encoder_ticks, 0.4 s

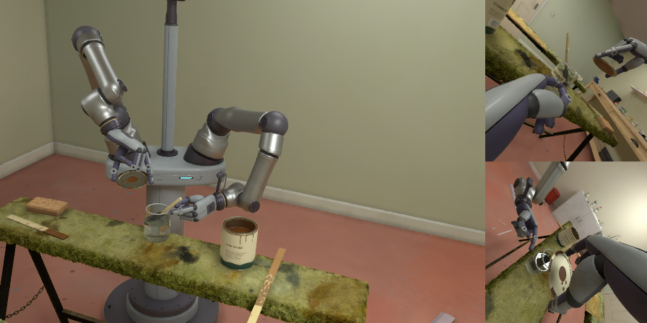R joints -16 26 102 22 24 -87, 536 -100 189, 34 -2 -94, 28 96 8, 57, tips 16 -3 137, 28 110 139, 6 32 79, -11 28 71. L joints 18 62 111 97 64 -94, 431 23 42, -20 -97 -12, -98 20 3, 0, tips 36 -86 104, 29 -124 133, 5 -28 83, -11 -24 77. Camera 1889 15 805, -92 15 -37, 12 99 9
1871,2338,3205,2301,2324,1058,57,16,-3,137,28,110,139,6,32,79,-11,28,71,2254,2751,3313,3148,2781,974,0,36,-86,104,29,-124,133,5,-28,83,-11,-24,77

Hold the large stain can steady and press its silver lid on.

1771,2418,3122,2171,2276,1228,42,17,4,138,27,103,140,5,32,79,-11,28,71,2327,2666,3245,3072,2749,1096,0,36,-86,104,30,-124,133,5,-27,83,-10,-24,77
